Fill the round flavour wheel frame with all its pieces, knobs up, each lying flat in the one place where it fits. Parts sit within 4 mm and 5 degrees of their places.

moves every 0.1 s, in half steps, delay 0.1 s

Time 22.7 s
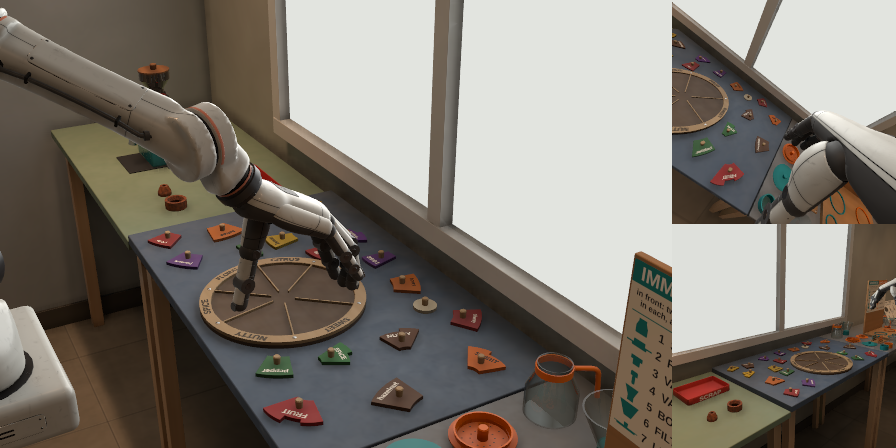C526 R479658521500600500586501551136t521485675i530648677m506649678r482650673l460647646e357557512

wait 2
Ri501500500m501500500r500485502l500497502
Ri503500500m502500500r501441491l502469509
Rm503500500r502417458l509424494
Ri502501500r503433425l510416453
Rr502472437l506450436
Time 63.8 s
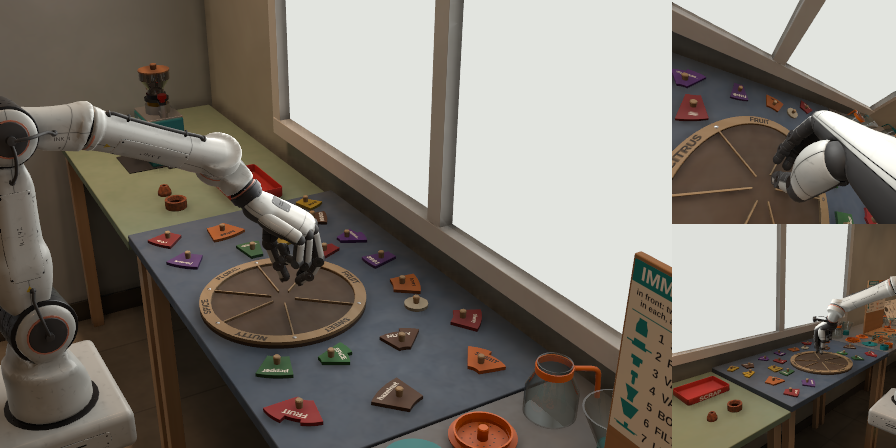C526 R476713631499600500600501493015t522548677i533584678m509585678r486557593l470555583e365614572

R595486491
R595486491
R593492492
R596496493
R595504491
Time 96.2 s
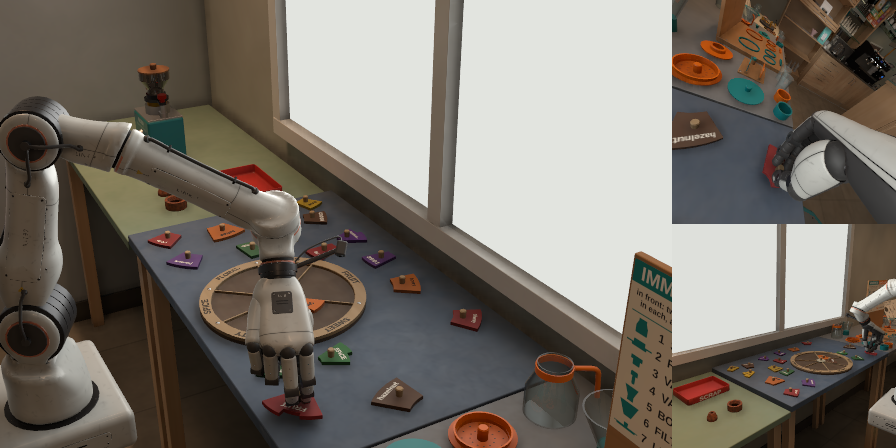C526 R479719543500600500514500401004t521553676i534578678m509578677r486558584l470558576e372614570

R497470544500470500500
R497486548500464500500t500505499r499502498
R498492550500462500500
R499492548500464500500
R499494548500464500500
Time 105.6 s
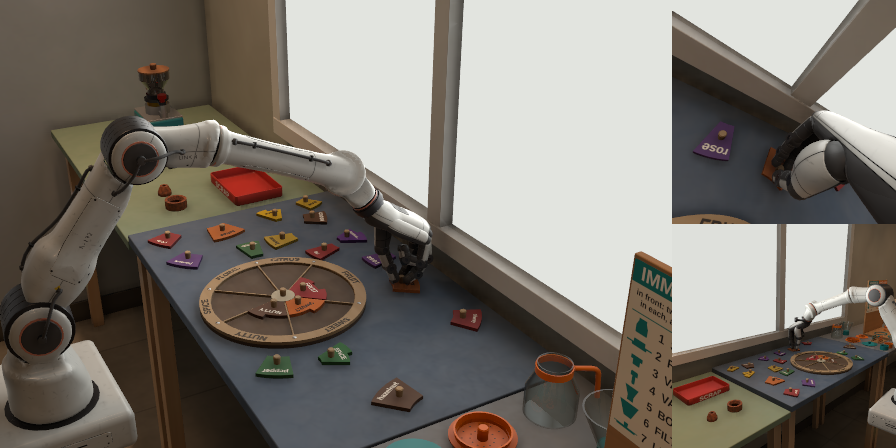C526 R529722647500600500596500527003t521553677i534576678m509578678r486557587l470557579e407629591

R476444483500510500500r500501496l500501497
R457450467500518500500
R440466454500528500500r499501497l500501498
R429480448500532500500
R429488448498532501500
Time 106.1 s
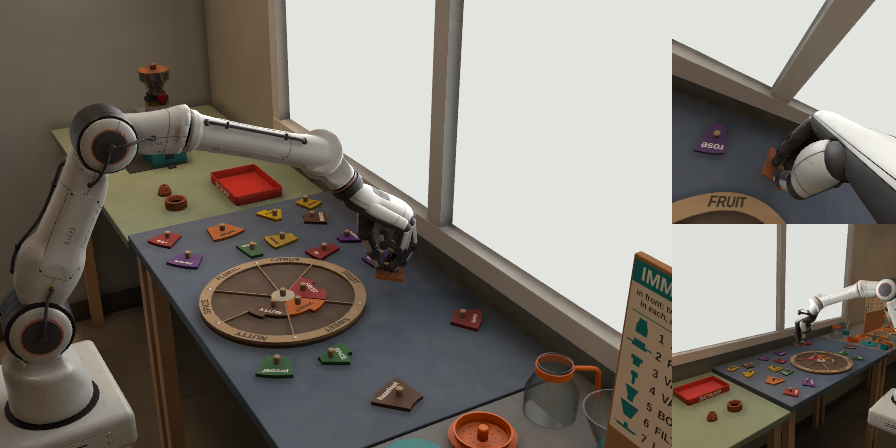C526 R517712638501600501600499507003t521553677i534576678m509578678r486558583l469558575e393621585

R431498447496532501500r500502499l500501499
R431504447497532503500
R428508446499532503500
R431512447499532503500
R440520454497528503500
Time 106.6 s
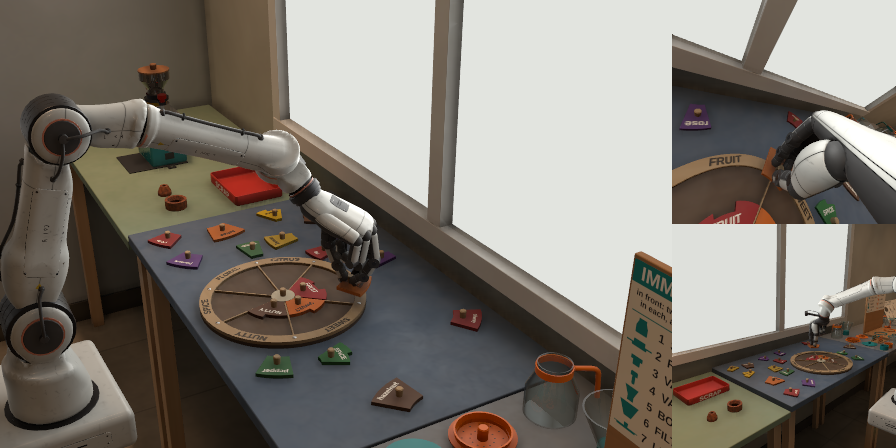C526 R498713624501600501597499477003t521553677i534576678m509578678r486560582l469559574e377615579

R453526467497520503500
R471528479499512503500
R488524490499506503500
hold
R499504498
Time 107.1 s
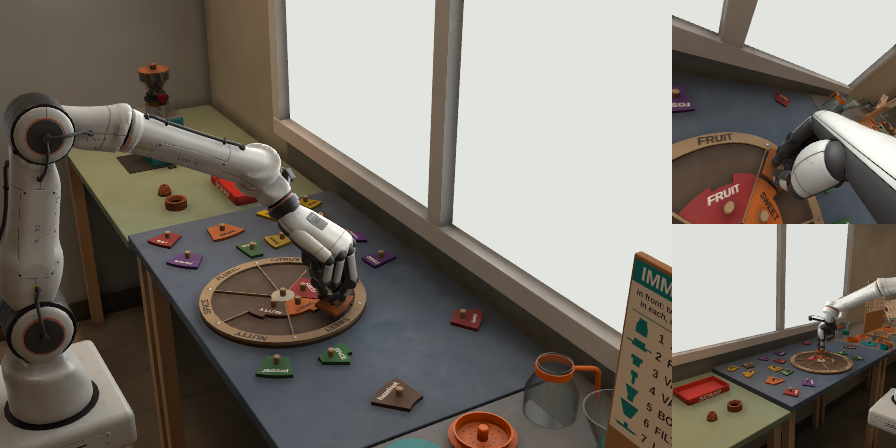C526 R491719619500600501594500467003t521553677i534576678m509578678r486560582l469559574e374615577

hold
hold
R497502497
R494506496500502500500
R497506497
R497506499
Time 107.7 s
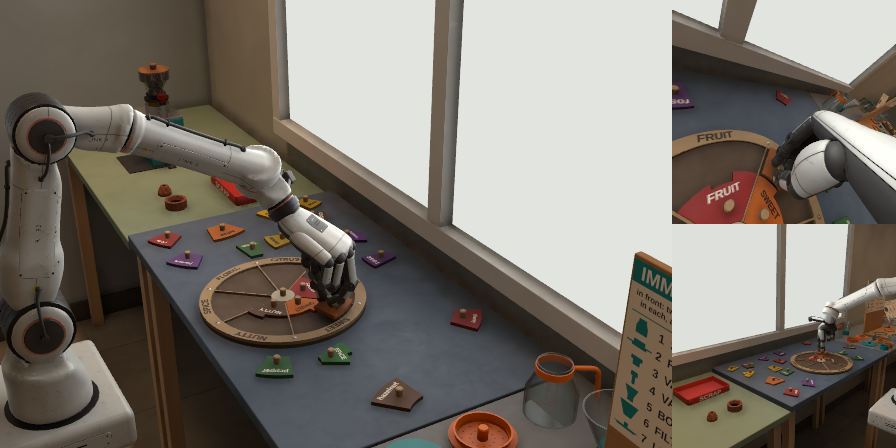C526 R490720619500600500594500466003t521553677i534576678m509578678r486560582l469559574e375615577

R499508498
R500508500
R501508502500498500500
R501506504499494498500
hold
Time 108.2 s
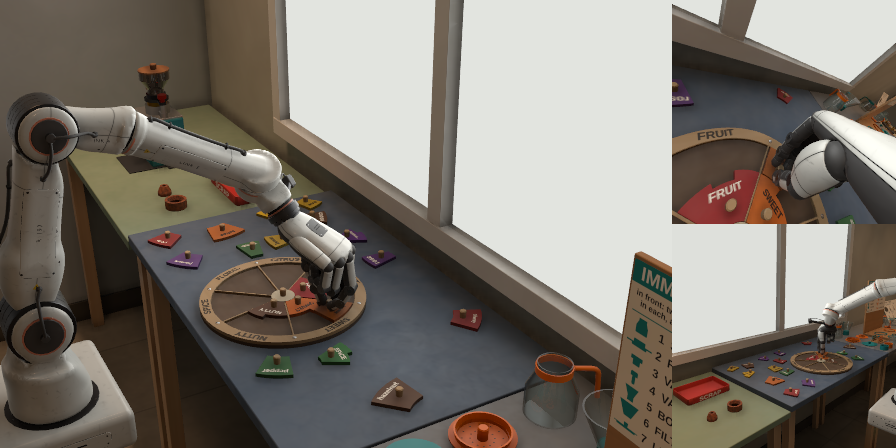C526 R491722619500600500594500467003t521553677i534576678m509578678r486560582l469559574e375615578

hold
hold
Rt501503499i499498499m500498499
R499502498t499500500i500499500m500499500
Rt500499500i500501500m500501500
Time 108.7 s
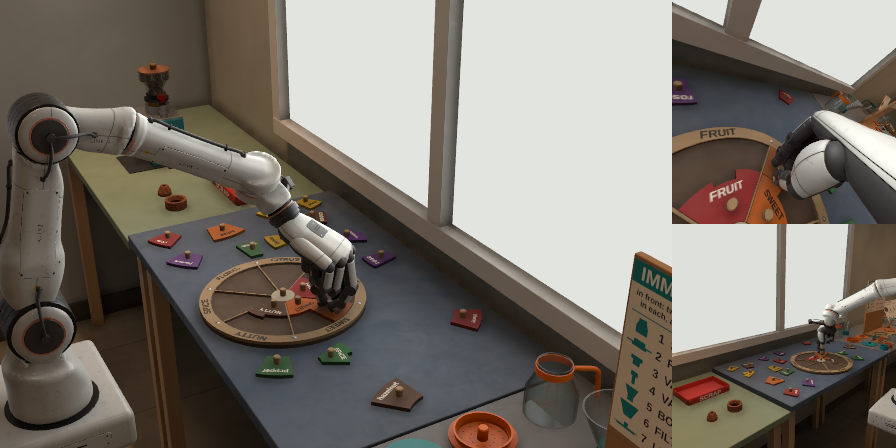C526 R491722619501600500595500468004t521552677i534576678m509578678r486560582l469559574e375615578

Rt500498500i500502500m500502500
R500500500t500498500i500503500m500503500
R500496500t500497500i500504500m500503500
R500484500t500493500i500509500m500507500r500498503l500499502
R506472498t500493500m500505500r500496505l501496505
R522462496500502500500t500498500i500504500r500498509l501497505
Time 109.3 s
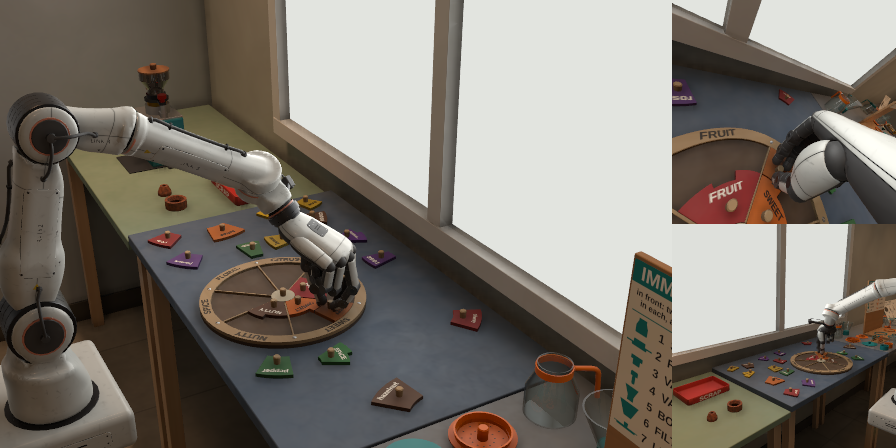C526 R491720619500600500595500468016t521547677i534584678m509585678r486558583l469558575e375615578

R543458494501506502500l500499503
R568466493501508502500r500501505l501500502
R586480491500510500500t500501500r500500503l501500502
R595486490499512498500l501500502
R595486490499512498500l500500503
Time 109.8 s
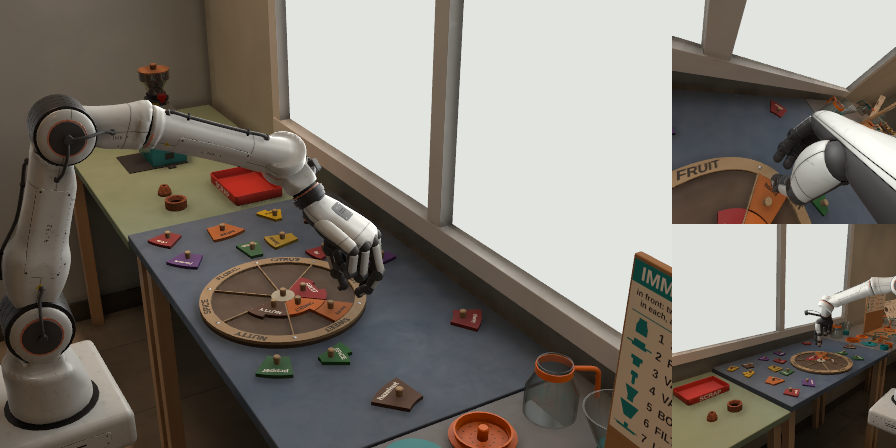C526 R508712618499600500592501462018t521547677i534586678m509586678r486557593l470556581e388619583

R595490490501512497500i499499500r500500501
R596496489501512497500l500500502
R594502488499512498500
R595506490499510496500
R595510490499510496500
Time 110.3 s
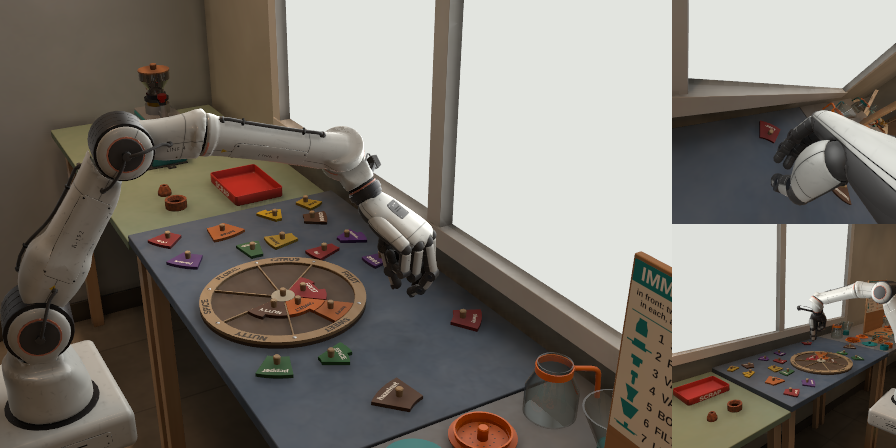C526 R534712615498600500587502452017t521547677i533585678m509586678r486557594l469556584e411631589

R593512490500512496500
R581514493500510496500
R564516493501508497500
R539516496
R519516499499502496500
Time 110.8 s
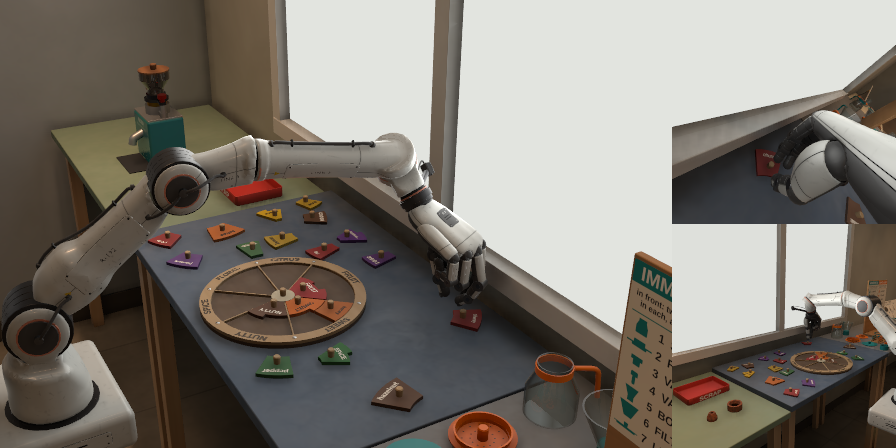C526 R556716613499600500583501444017t521547677i533585678m509586678r486557594l469556584e428649593

R504508500
hold
hold
hold
hold
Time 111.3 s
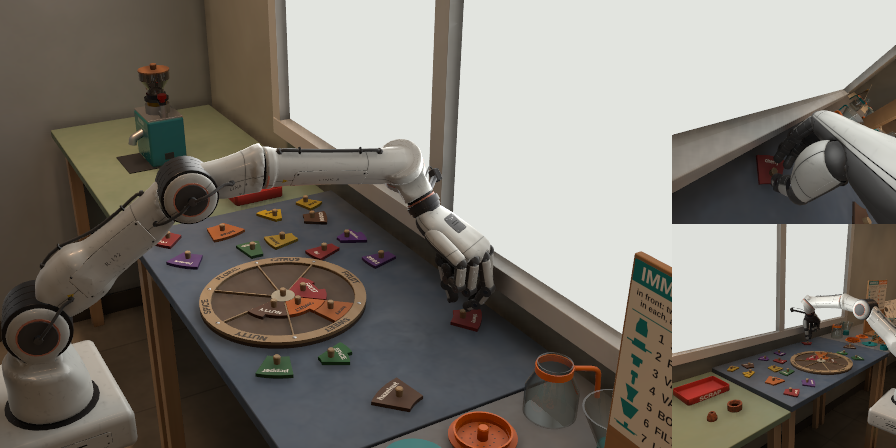C526 R557718613500600500583500444017t521547677i533585678m509586678r486557594l469556584e429649593

hold
hold
R498496501
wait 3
R497510499
R499520498
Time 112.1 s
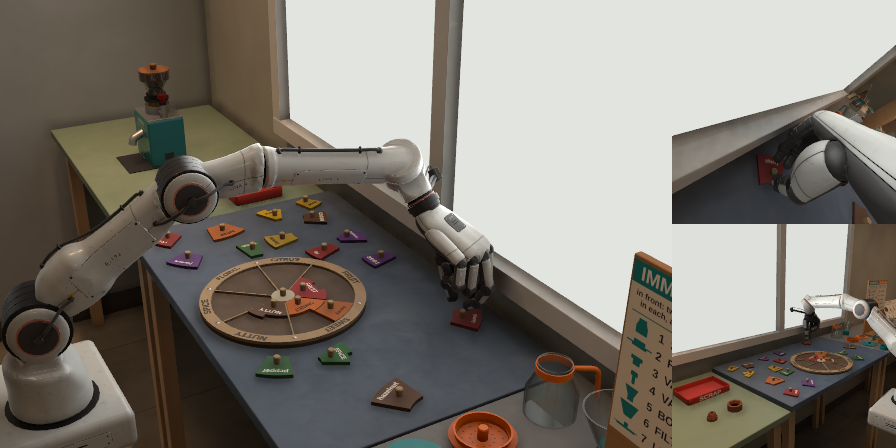C526 R557718613500600500583500444017t521547677i533585678m509586678r486557594l469556584e428649593

R499524498
R499522498t500503500i500497500m500497500
R497518499t500505500i500495500m500494500
R497512499t500505500i500495500
Rt500505500i500495500m500494500
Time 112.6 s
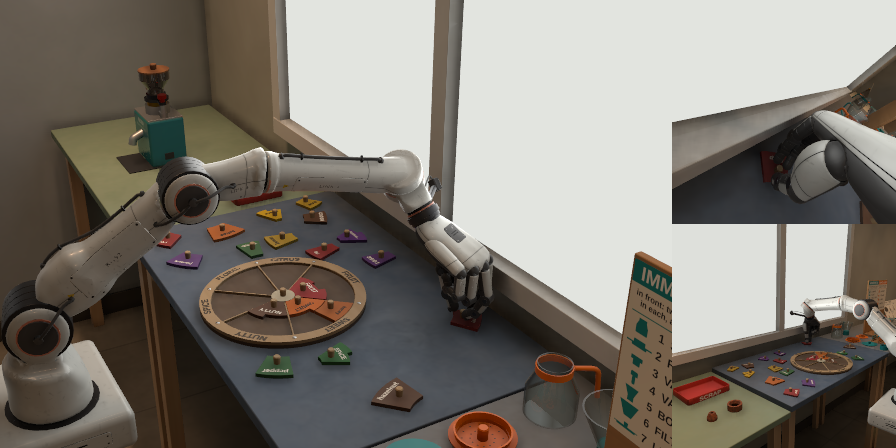C526 R557724613500600500583500444010t521551677i533582678m509582678r486557594l469556584e429650594

R498500501t500504500i500495500m500494500
Rt501500500i500497500m500499500
Rt501504498i500499499m500498498r500500499
Rt501507498i499498499m500498498r500500496l501501496
Ri499498499
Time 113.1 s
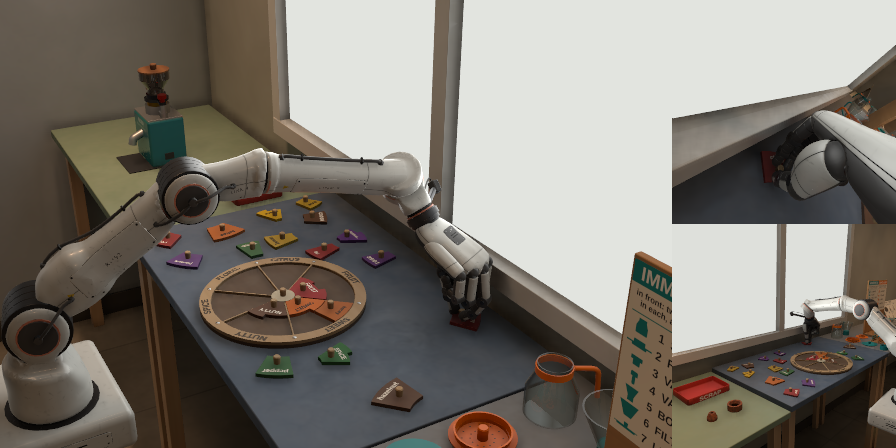C526 R557725613500600500583500444004t521553676i534578678m509579678r486557592l470556583e429650594

R499496498i499497499m500497499r500500496l501501496
R497486499r500500496l500501497
R494472500t500506498r500500496l500501497
R482452505500498500500r500501496l500501497
R468442510500496500500
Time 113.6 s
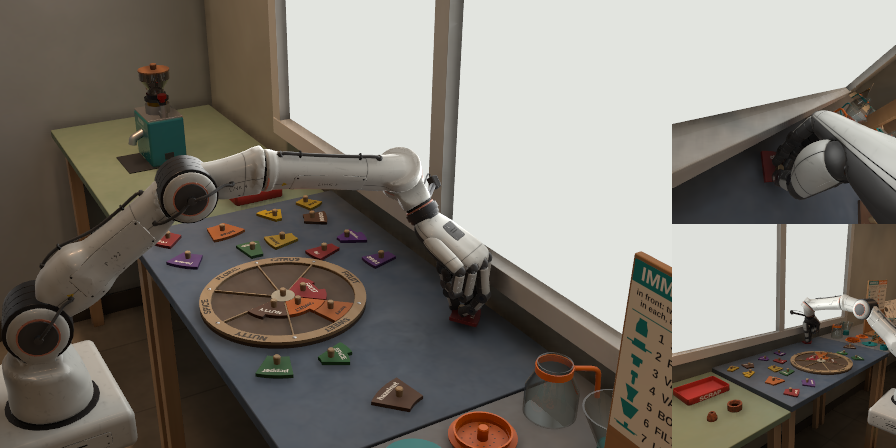C526 R556719613500600500583500444004t521554676i533579678m509579678r486557586l470558577e427648593

R441450518500492500500r499501497l500501497
R416468526500488500500
R403478531501486502500r500502498
R401482531501486502500
R403490531501488502500
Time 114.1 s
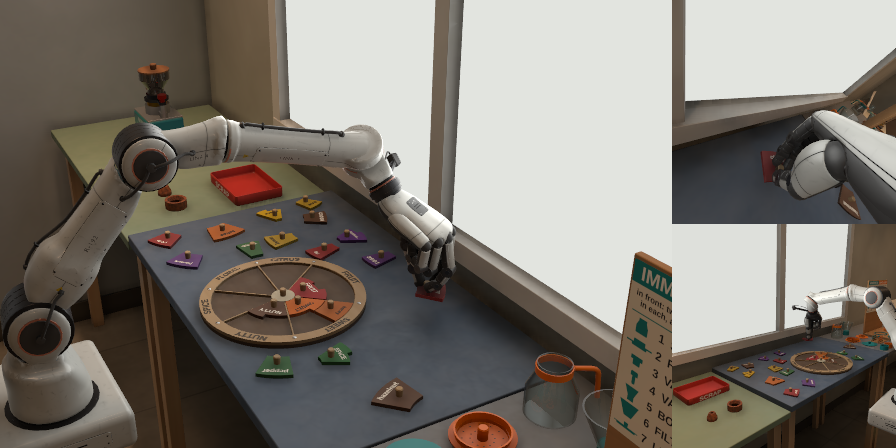C526 R534711621501600500588499453004t521554676i533579678m509579678r486559582l469559574e408630590

R403496531501488502500
R403502531499486503500
R403508531499486503500
R403512533501486502500
R405514532501486502500
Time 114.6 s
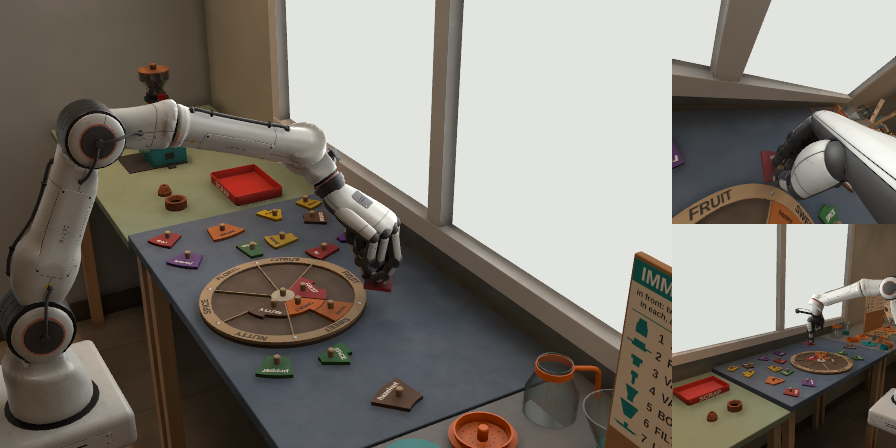C526 R508712629501600500594499465004t521554676i533578678m509579678r486560582l469559574e388619586

R418518527501488502500
R441524518501492504500
R465526509
R484522504499498503500
R494512502
